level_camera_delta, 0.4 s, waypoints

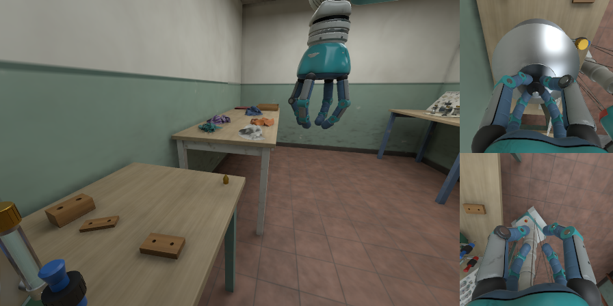R 163 60 336, 0 100 -1, 63 -1 -78, 33, tips 0 -23 123, 23 0 123, 0 23 123, -23 0 123. L -430 -14 152, 0 100 0, 82 0 57, 21, tips 0 16 122, 17 0 123, 0 -18 122, -17 0 122. Base. Camera 393, 0 35 93, 100 0 0

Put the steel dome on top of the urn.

R500500500t500499500i500500500m500500500r500500500 L501503501500500500485t500472480i463498470m500539468r536498471 B500500500
